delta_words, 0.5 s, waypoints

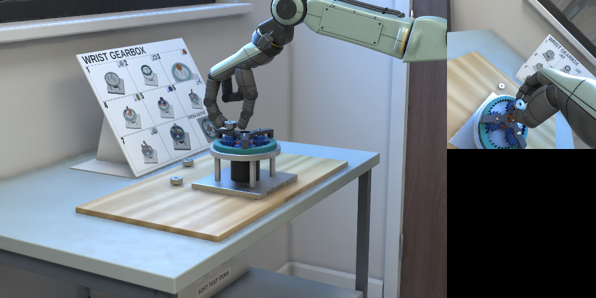R 12 306 1487, -1 100 1, -88 -1 48, 29, tips 19 32 148, 30 80 150, 8 80 150, -13 48 78. Camera 451, 0 24 97, 100 2 0

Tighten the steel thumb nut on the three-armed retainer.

R left 1 away 1 ccw 32 open 1t500500500i500499500m500500500r500500501
